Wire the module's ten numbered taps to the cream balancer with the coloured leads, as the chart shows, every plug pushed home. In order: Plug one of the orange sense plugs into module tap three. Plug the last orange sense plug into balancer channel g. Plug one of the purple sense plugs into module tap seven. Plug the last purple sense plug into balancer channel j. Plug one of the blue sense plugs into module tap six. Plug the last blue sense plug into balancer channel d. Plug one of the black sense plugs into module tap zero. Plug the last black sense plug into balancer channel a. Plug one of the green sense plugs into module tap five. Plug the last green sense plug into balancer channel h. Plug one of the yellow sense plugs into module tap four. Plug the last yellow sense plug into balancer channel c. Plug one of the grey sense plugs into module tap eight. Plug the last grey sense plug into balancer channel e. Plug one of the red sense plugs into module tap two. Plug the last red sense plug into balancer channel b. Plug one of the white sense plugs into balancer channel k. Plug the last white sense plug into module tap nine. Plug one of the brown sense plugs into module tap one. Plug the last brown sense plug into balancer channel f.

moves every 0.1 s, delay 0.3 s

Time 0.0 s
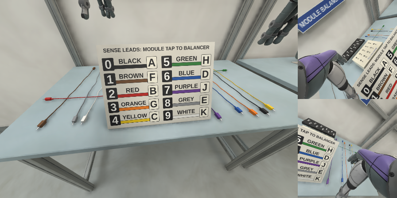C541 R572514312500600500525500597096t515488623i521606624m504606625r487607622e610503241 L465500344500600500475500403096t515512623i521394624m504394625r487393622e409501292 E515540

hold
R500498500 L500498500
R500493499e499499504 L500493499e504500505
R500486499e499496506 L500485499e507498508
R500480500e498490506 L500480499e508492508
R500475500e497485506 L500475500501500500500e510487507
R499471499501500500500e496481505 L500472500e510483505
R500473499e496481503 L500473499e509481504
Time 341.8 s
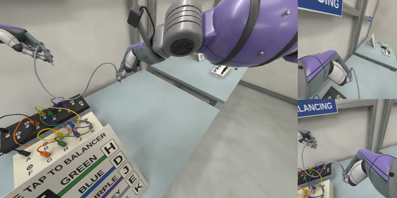C546 R476547324437577486478500598002t515533624i516556625m507545563r490543556e586515293 L409537338564576500500500400001t516464624i517442626m507455562r490456555e375527244 E500546

hold
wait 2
R491504499500497500500 L497505501500501500500
R481508498500494500500 L493512503500503500500
R467515497500489500500 L487523507500505500500
R456519496500486500500 L483530509500507500500
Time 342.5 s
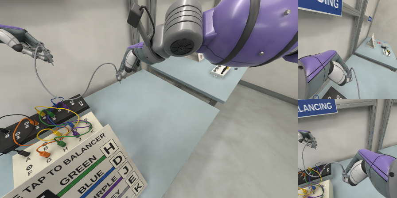C546 R475547324437577485478500597002t515533624i516556625m507545563r490543556e586515293 L409537338564577500500500400001t516464624i517442626m507455562r490456555e375527244 E500546

R450522495500484500500 L481534509500508500500t503486495i501515494
R449521494500484501500e457511515 L480534509500508500500t504483494i502518493
R449521494500483501500 L481534509500508500500t504480492i504521491
R450522495501483500500 L482533509500507500500t503477490i504523489
R449523495501484500500 L482535509500507501500t502474489i505526488
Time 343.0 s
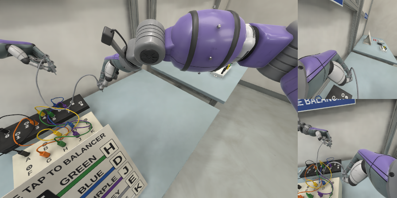C546 R456556321443577471456501590002t515533624i516556625m507545563r490543556e571520300 L402551342564576493489500401001t517464624i516442625m507455562r490456555e376529248 E500546

R453523495500485501500 L482534509500507501500t502472487i505528486
R465527496500489501500 L487536506500506500500t503472487i504529485
R478534498500493501500 L492539504500504500500
R490538499 L497540502i506528486
R497539500 L499539501
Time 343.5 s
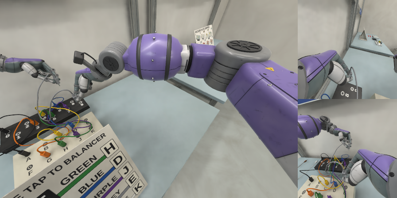C546 R431568317453577456432501574002t516533624i516556625m507545563r490543556e547529305 L392569346563576485477500403000t517464624i516442625m507455562r490456555e381534261 E500546

R500531500501500500500 L500531500
R501523500 L500523500t502475489i505526488e503506503
R500511501 L500510500t500483494i503518493
L500504500t500488496i502513495
R500499500
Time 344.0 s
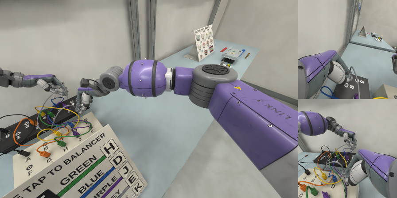C546 R427585317455577455429500571002t516533624i516556625m507545563r490543556e539542303 L391587346562576483474500403000t517464624i516442625m507455562r490456555e386542267 E500546

hold
hold
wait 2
R499505501t501514496i502488496
R498510502
R498513501
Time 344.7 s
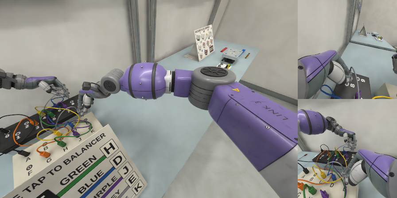C546 R427587317455577455429500571002t516533624i516556625m507545563r490543556e539543303 L391589346562577483474500403001t517465624i516442625m507455562r490456555e386542268 E500546

R499513500
R499509500
hold
hold
Lt499488496
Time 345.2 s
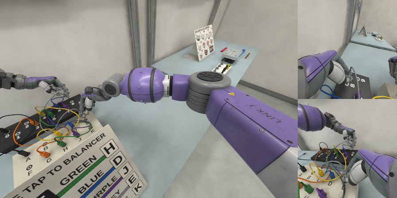C546 R426592317455577455429500571002t515534624i516557626m507545563r490543556e538547302 L391589346562577483474500403001t517465624i516442625m507455562r490456555e386542268 E500546

hold
R500501500
hold
R500502500
R500502500
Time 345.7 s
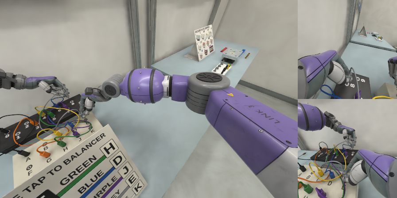C546 R426593318454577455429500571002t515534624i516557626m507545563r490543556e537547302 L391589346562577483474500403002t515465624i516442625m507455562r490456555e386542268 E500546

R500502500
R500502500
R501502500
R501502500
R500500500
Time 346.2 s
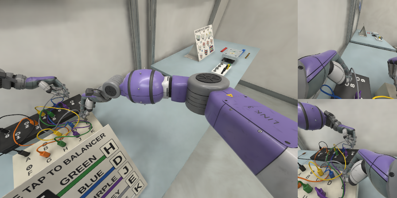C546 R426593318454577455429500571002t515534624i516557626m507545563r490543556e537547302 L391589346562577483474500403002t515465624i516442625m507455562r490456555e386542268 E500546

hold
hold
hold
Lt502487496
hold
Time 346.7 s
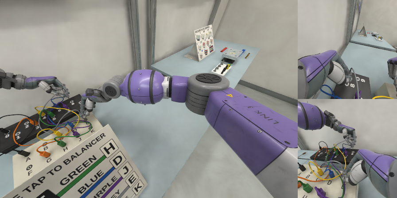C546 R426594317454577455429500571002t515534624i516557626m507545563r490543556e537548302 L391589346562577483474500403002t515465624i516442625m507455562r490456555e386542268 E500546

hold
R499499499
Re499505499
R499499498
R499500497e501508498
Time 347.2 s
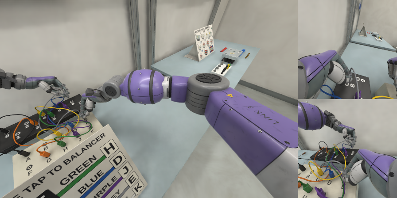C546 R426594318454577455429500571002t515534624i516557626m507545563r490543556e537548302 L391589346562577483474500403002t515465624i516442625m507455562r490456555e386542268 E500546

R498500493
R498500489499500500500
R498499489
R499500491
R499501495
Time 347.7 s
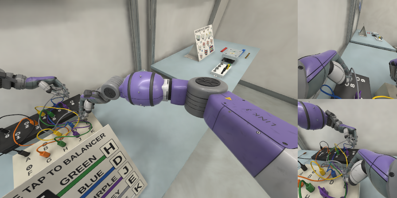C546 R425593315455577454429500571002t515534624i516557626m507545563r490543556e537550302 L391589346562577483474500403002t515465624i516442625m507455562r490456555e386542268 E500546

R500500499
R501498503
R502496507t502512496i502486495
R502493510
R501490509
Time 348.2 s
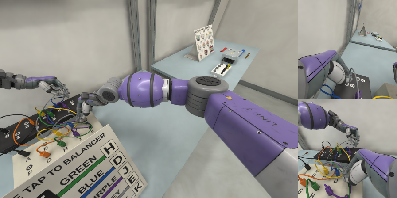C546 R425593313455576454429500571002t515534624i516557626m507545563r490543556e538550302 L391589346562577483474500403002t515465624i516442625m507455562r490456555e386542268 E500546

R500488505
R500490501
R500494500
hold
hold
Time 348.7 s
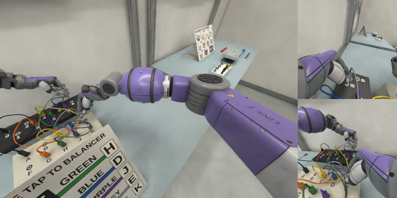C546 R426588316455576454429500571002t515534624i516557626m507545563r490543556e538547302 L391589346562577483474500403002t515465624i516442625m507455562r490456555e386542268 E500546

R501505501 L500507500
R502511503 L499514500
R502514503 L499516500
R501511501 L500511500
R501508499 L500508500
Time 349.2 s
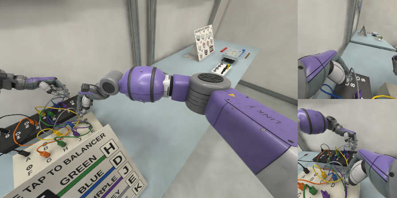C546 R426590317455576454429500571002t515534624i516557626m507545563r490543556e538549302 L391592346562577483474500403002t515465624i516442625m507455562r490456555e387544269 E500546

R500506500 L500506500
R500505501 L500505500
R500505500 L500505500
hold
R500502500 Lt501483494i503516494
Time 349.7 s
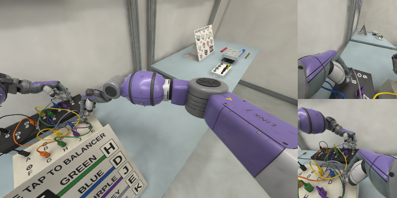C546 R427594317455576454429500571002t515534624i516557626m507545563r490543556e538551301 L391596346562577483474500403002t515465624i516442625m507455562r490456555e388546270 E500546

Lt501480492i503519492
Lt502477491i504522491
Rt502515495i503483493 Lt502474488i505525488
Rt503524490i505475488m500500501 Lt502472487i505528486
Rt503525489i505474487 Lt502473488i505527487
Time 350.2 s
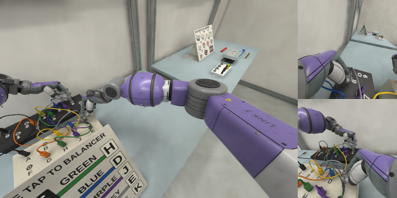C546 R427595317454576454429500571002t515534624i516557626m507545563r490543556e538551301 L391596347562576483474500403001t516464624i516442625m507455562r490456555e389546270 E500546

R500503500t503526489i505473487 L500504499
R500505500m500500499 L500505499t502474489
R500505500 L500506499
R500505499 L500505500
hold
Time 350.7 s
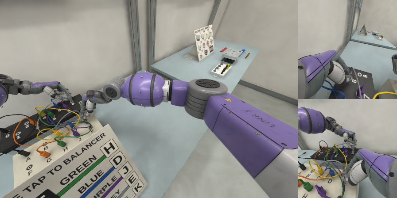C546 R427595317454576454429500571001t516535623i517556625m507545563r490543556e538551301 L391597346562576483474500403000t516464624i517442625m507455562r490456555e388546270 E500546

hold
hold
L500503500
hold
R500504500 L500504499
R501505499 L500506498
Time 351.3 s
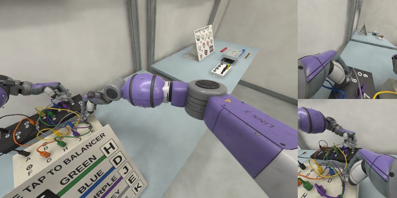C546 R427596317454576454429500571001t515535623i517556626m507545562r490543556e538552301 L391597346562576484474500403000t516464624i517442625m507455562r490456555e389547271 E500546

R500505499
R498505499 L501506500
R497505501 L501506501
R499505502 L500506502
R500505501 L499506501
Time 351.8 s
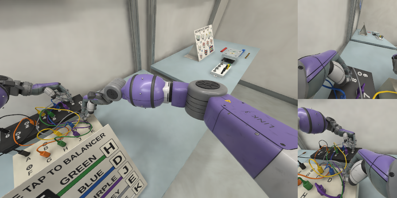C546 R427596317454576454429500571001t515535623i517556626m507545562r490543556e538552301 L390598346562576484474500403000t516464624i517442625m507455562r490456555e389547270 E500546

R501506501 L498507500
R501508500 L499509499
R500510499 L500511498
R500512499 L500513499
R499514499 L499515499
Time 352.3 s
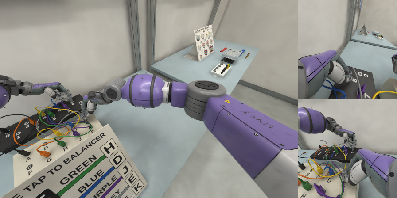C546 R427596317454576454429500571001t516535623i517556626m507545562r490543556e538553301 L390598347563576484474500403000t517464624i517442625m507455562r490456555e390547272 E500546

hold
L500512499
hold
hold
R500504500 L500506500
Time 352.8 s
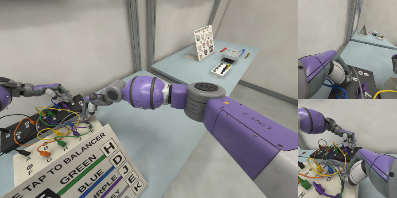C546 R426598317453576454429499571001t517535623i517556626m507545562r490543556e537554301 L390599347563576484475501403000t517464624i517442625m507455562r490456555e390549273 E500546

R500500500t501519493i503479491 L499501500t501481492i503521491
R500500500t501507498i501492497 L499500500t500493498i500507498
Rt501500500i501500500 L499501500t501500500i501500500
Rt501499500i501501500 Lt501501500i501499500
Rt501498500i500501500 Lt501501500i501498500
Rt501498500i500501500 Lt500502500i500498500
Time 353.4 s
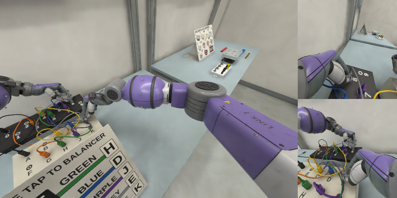C546 R427597317454576454429500571002t515534624i516557626m507545562r490543556e538553301 L390599346562576483474500403001t516465624i516442625m507455562r490456555e390548272 E500546

R500500500t500495500i499506499m500500502r500499501 Lt500504500i500496500m500500502r500501502
Rt499495500i499507499r500499505 Lt499505500i499496500m500501506r500502505
Rt499498500i499505499m500498507r500499505 Lt499503500r500503506
Ri499501500m499498508r500499506 Lt499502500i499499500m500500505r500502507
R500499501t499499500i499501500m499499508r500499505 L500500500t499502500i499498500m500499504r500501505
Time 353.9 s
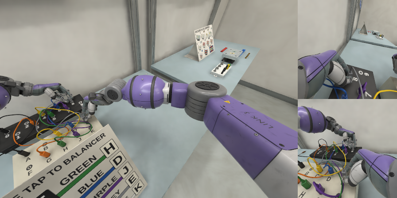C546 R427597317455576454429500571009t517530624i517562625m507545563r490542557e538553301 L390599346562577483474500403008t517469624i517437626m507455563r490457556e390548272 E500546

R501495502m500500502 L500496500t499502500r500500504
R503489504m500500502 L500491500r500500502
R506479506m500500502r500500501 L499484499m500500502
R508470508 L500476498
R509461508m500501501 L503466497
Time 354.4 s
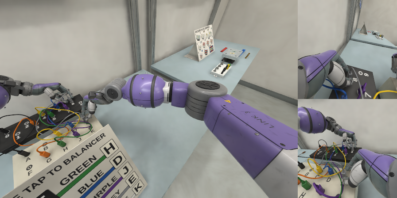C546 R427596317455576454429500571012t515528624i515566625m506543572r490540565e538553301 L390598346562577483474500403013t516472624i515434626m507455571r490460565e390547272 E500546

R509456507t500498500i500502500 L506461494m499501501
R514454506500502500500 L508459492500500503500
R523459505500505500500e525471504 L508461492501499506500m500501501
R537469504500510500500 L508468492502499511500m500500501
R548480504500513500500 L507476492502498515500m500500501
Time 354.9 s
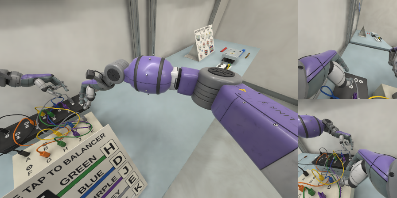C546 R433575321454576455430500572015t515526624i515568625m506544574r490540566e544541304 L392581344561578483474499403013t515473624i515433626m506456573r490460566e382539262 E500546

R552486503499515500500 L506482492502498518500
R554486503499515500500 L505482493503498519500
R553486502500515500500 L505483493503498518500
R554486502500515500500 L505482492503498518500
R555486502500516499500 L505482492503498519500
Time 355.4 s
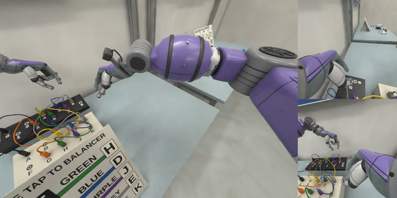C546 R453564324445576465446500584016t515525624i515568625m506544574r490540566e563532303 L394569341541590488478497403013t515473624i515433626m506456574r490460566e377533252 E500546

R554486502499516499500 L506482493502498519500
R553486503499515500500e542490473 L506483493502498518500
R551487503500514500500 L505484493502498518500
R541490502500511499500 L504488494502499514500
R527493501500508499500 L503491497502499510500
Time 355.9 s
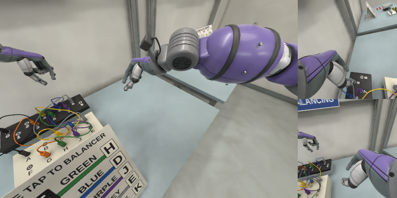C546 R483556326437576484475500597016t515525624i515568625m506544574r490540566e593526290 L396559337506600494483495402013t515473624i515433626m506456574r490460566e376529246 E500546

R513497501 L501496499
hold
R500500501
hold
R500500500
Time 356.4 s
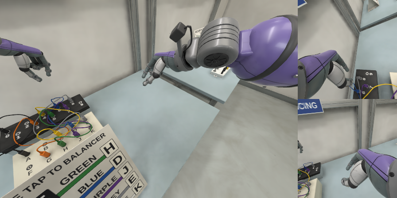C546 R496553327436576492487500599016t515525624i515568625m506544574r490540566e602525283 L397555335491600497486495401013t515473624i515433626m506456574r490460566e375528246 E500546

B497502506
B493506516
B488511529
L497500498500500500500 B483516540
B478519550
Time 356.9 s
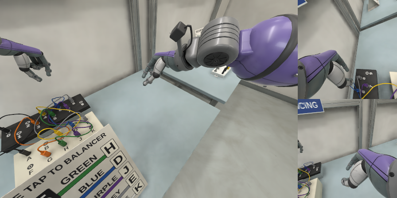C546 R496553327436577491487500599016t515525624i515568625m506544574r490540566e602525282 L397555335491600496486495401013t515473624i515433626m506456574r490460566e376528246 E500546

B473523560
B470525568
B467527574
B465528578
B464529580
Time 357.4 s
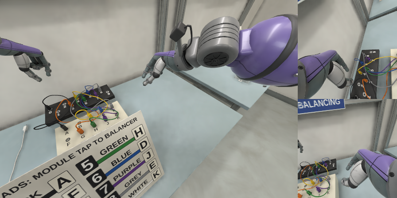C546 R496553327436577491486500599016t515525624i515568625m506544574r490540566e605525281 L396555335491599496486495401013t515473624i515433626m506456574r490460566e378528250 E500546

B463529582
L501500499 B463529582
B465528577
B467527573
B471524567
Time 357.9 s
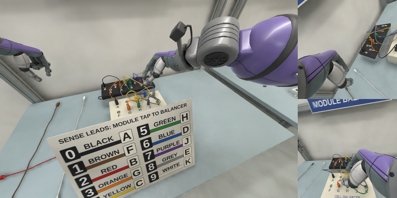C546 R496553327436577491487500599016t515525624i515568625m506544574r490540566e602525283 L397555335491600496486495401013t515473624i515433626m506456574r490460566e376528246 E500546

B474521559
B478518550
B483515539
B489510527
B494505514
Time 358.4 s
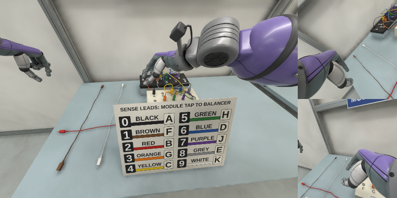C546 R496553327437577492487500599016t515525624i515568625m506544574r490540566e604525282 L397555335491600496486495401013t515473624i515433626m506456574r490460566e377528249 E500546

hold
hold
hold
hold
hold
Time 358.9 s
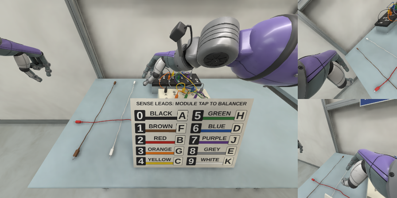C546 R496553327436577492487500599016t515525624i515568625m506544574r490540566e601525283 L397555335491600496486495401013t515473624i515433626m506456574r490460566e375528246 E500546

hold
hold
R507498500500502500500 L501505499500500503500
R515496500500504500500 L502512498501499506500
R526493501500507500500 L504521495502499511500
R534491501500510500500 L505527494502499515500
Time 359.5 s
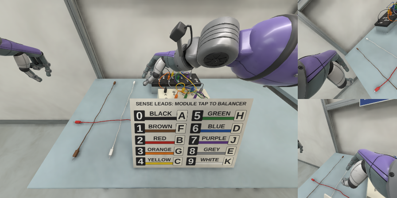C546 R496553327436577492487500599016t515525624i515568625m506544574r490540566e602525283 L397555335491599496486495401013t515473624i515433626m506456574r490460566e376528246 E500546

R539489501500512500500 L505531493502498517500
R540489501500512500500 L505532493503498517500
R540490502500511500500 L505532493503498517500
R540489502499511500500 L505533494502498517500
R539489501499511500500 L505532494502498517500
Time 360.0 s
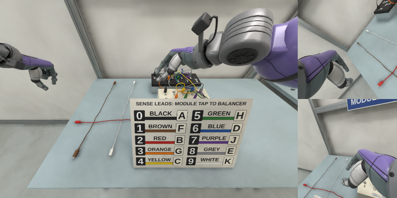C546 R510549328436576501501499600016t515525624i515568625m506544574r490540566e610524274 L398566333471596498489495401013t515473624i515433626m506456574r490460566e375530244 E500546

R538490501500512500500e513497473 L505532494503498517500
R539490502500512500500 L505532494503498517500
R540489502500512499500 L505533494502499517500
R539489502500511499500 L505533494502499516500
R539489502500511500500 L504535495502499514500e509516519
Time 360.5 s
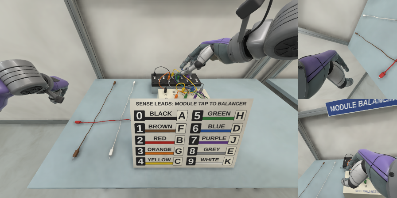C546 R532543329437576516524500597016t515525624i515568625m506544574r490540566e620524256 L399584330441581501495498400013t515473624i515433626m506456574r490460566e377536250 E500546

R539489501500512500500 L502540496502499509500e509516516
R538490501500512500500 L501543498501499505500e509517513
R528492501500509500500 L500536499e507514509
R520495501500506500500 L500526500
R510498501 L500513500
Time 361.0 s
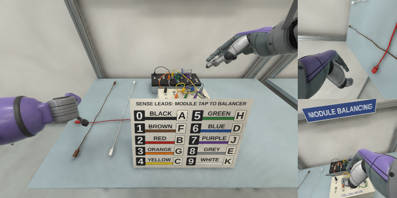C546 R551538330441576527542500591016t515525624i515568625m506544574r490540566e623525246 L400600327424565502497500400013t515473624i515433626m506456574r490460566e380543257 E500546

L500504500
hold
hold
L500506500
L500514500
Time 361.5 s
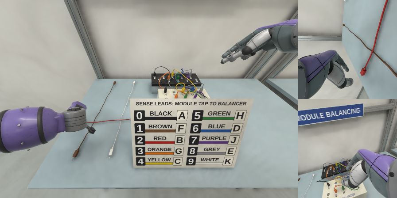C546 R561535331444576532550500587016t515525624i515568625m506544574r490540566e624525242 L400611327423564502497500400013t515473624i515433626m506456574r490460566e382547259 E500546

R500500500 L500523500
L500527500
L500525500
L500517500
L500510500
L500506500
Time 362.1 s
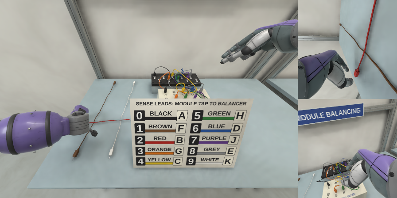C546 R561535331444576532550500587016t515525624i515568625m506544574r490540566e624525242 L400619327423564502498500400013t515473624i515433626m506456574r490460566e384551261 E500546

hold
hold
Lt500498500i500504499
Lt500496501i500506500
Lt500496500
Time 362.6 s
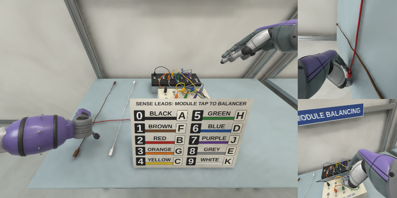C546 R561535331444576532550500587016t515525624i515568625m506544574r490540566e624525242 L400625327424564502497500400013t515473624i515433626m506456574r490460566e385553262 E500546

Lt499496500i500505500
Lt500495500i501506500
Li501506500
Lt500499500i500503500
Lt501495498i501506498
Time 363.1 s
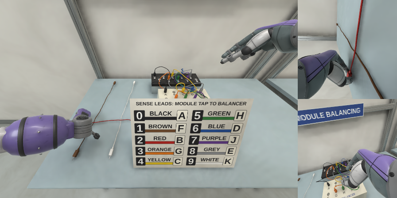C546 R561535331444576532550500587016t515525624i515568625m506544574r490540566e624525242 L400625327424564502497500400004t515467625i516441626m506456574r490460566e385553262 E500546

Lt501489496i502511495m500500497r500500497
Lt502485495i503514494
Li502513495m500500497r500500497
Lt501485495i502514495m500500497r500500497
Lm500500497
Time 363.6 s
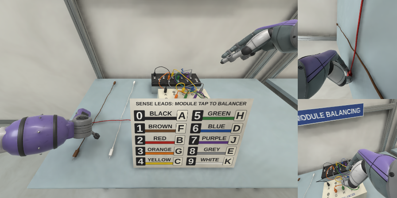C546 R561535331444576532550500587016t515525624i515568625m506544574r490540566e624525242 L400625327424564502497500400002t515466624i516443625m506456572r490459564e385553262 E500546

Lm500500497r500500497
hold
L500499500m500500497r500499497
R498500500 L500494500
R495500501500499500500 L500487500
R492500501500497500500 L501476500500500499500t502486496m500500497r500499498
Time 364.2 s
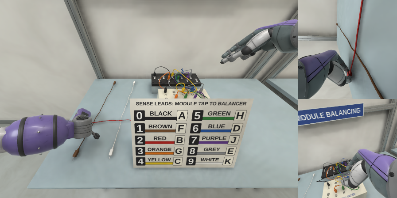C546 R561535331444576532550500587016t515525624i515568625m506544574r490540566e624525242 L400625327424564502497500400001t515466624i516443625m506456568r490459559e385553262 E500546

R489500501500497500500 L504467501501501497500e492483494
R488500501500497500500 L511462502503503493500
R488501501500496500500 L519461503504504488500
R488501501500496500500 L524461505505505485500
R488501501500497500500 L526462505505506484500
